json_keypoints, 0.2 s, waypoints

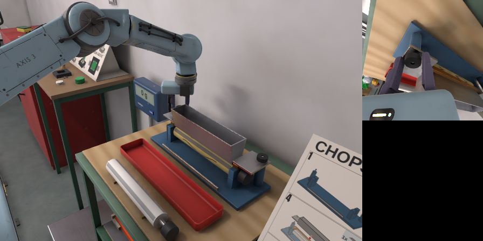R 735 163 116, 0 0 -100, 75 -66 0, 35. Base. Camera 213 -495 533, 53 69 -49, 79 -61 1
{"arm": {"points": [735.6, 162.2, 236.2, 715.0, 180.7, 116.3, 755.8, 144.4, 116.1]}, "base": [0.0, 0.0, 0.000]}

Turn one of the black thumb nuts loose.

{"arm": {"points": [724.5, 159.3, 235.9, 721.1, 187.0, 116.1, 727.6, 132.8, 115.8]}, "base": [0.0, 0.7, 0.000]}
